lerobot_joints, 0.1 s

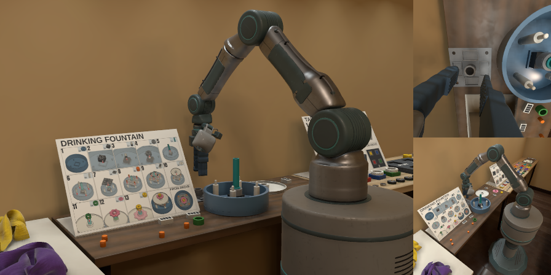R joints 3 40 97 0 44 -67, 608 -32 100, -1 0 -100, -90 44 1, 47. Torso joints 180. Base. Camera -619 1073 470, 73 -67 -14, -68 -74 -1
{"j1.pos": 3.2, "j2.pos": 39.6, "j3.pos": 96.5, "j4.pos": 0.1, "j5.pos": 44.0, "j6.pos": -67.4, "grip.pos": 52, "t1.pos": 179.8, "forward.pos": 0.0, "left.pos": 0.0, "turn_left.pos": 0.0}

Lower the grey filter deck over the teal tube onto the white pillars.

{"j1.pos": 3.4, "j2.pos": 42.7, "j3.pos": 94.8, "j4.pos": 0.0, "j5.pos": 42.1, "j6.pos": -75.0, "grip.pos": 52, "t1.pos": 179.8, "forward.pos": 0.0, "left.pos": 0.1, "turn_left.pos": 0.0}
